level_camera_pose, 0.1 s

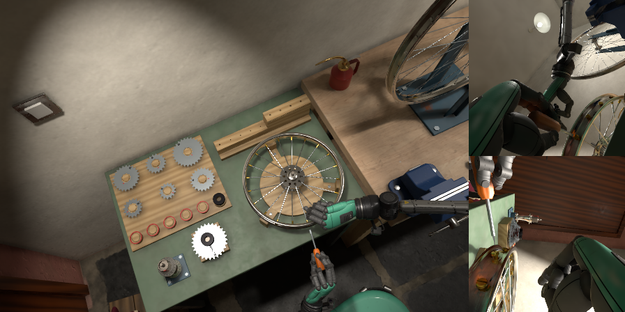R 102 1034 265, -76 42 50, -64 -31 -71, 0, tips 21 44 80, 17 48 125, 6 44 75, -10 40 66, -23 39 60. L 130 1126 135, -20 -23 95, -62 78 6, 11, tips 15 -32 124, 24 -58 125, 6 -57 125, -10 -43 56, -22 -42 50. Base. Camera 1181, -10 91 39, 99 11 0
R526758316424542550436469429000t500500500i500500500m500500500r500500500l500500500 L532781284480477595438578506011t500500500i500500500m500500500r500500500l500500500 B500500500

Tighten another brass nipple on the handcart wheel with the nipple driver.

Rr500500501 L533781284480477595438578506000t504480493i497514494m500507497
